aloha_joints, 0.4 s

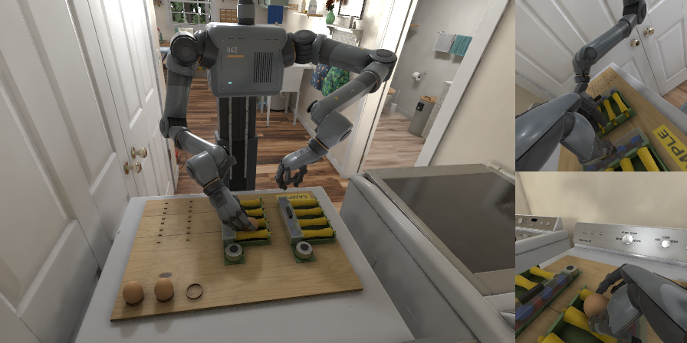R joints -1 17 -20 107 27 -49 33, 546 -103 983, 5 57 -82, 100 -3 4, 22, tips 17 20 123, 26 72 125, 6 45 63, -13 42 57. L joints 68 60 -81 112 104 -42 -41, 491 46 1069, 1 -2 -100, 7 100 -2, 24, tips 17 -26 124, 25 -67 125, 6 -67 124, -13 -41 66. Torso joints 852. Base. Camera 1093 -257 1546, -80 25 -55, 27 96 5
[1.188, 1.055, -1.409, 1.952, 1.821, -0.732, -0.721, 0.25, 0.017, -0.026, 0.124, 0.025, -0.067, 0.125, 0.006, -0.067, 0.124, -0.013, -0.041, 0.066, -0.026, 0.293, -0.350, 1.861, 0.467, -0.857, 0.575, 0.23, 0.017, 0.020, 0.123, 0.026, 0.072, 0.125, 0.006, 0.045, 0.063, -0.013, 0.042, 0.057, 0.852, 0.000, 0.000, 0.000]

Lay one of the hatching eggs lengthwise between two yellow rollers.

[1.188, 1.055, -1.409, 1.951, 1.822, -0.732, -0.721, 0.25, 0.017, -0.026, 0.124, 0.025, -0.067, 0.125, 0.006, -0.066, 0.124, -0.013, -0.041, 0.066, -0.026, 0.293, -0.350, 1.860, 0.466, -0.857, 0.575, 0.28, 0.017, 0.017, 0.123, 0.026, 0.075, 0.125, 0.006, 0.045, 0.063, -0.013, 0.042, 0.057, 0.852, 0.000, 0.000, 0.000]
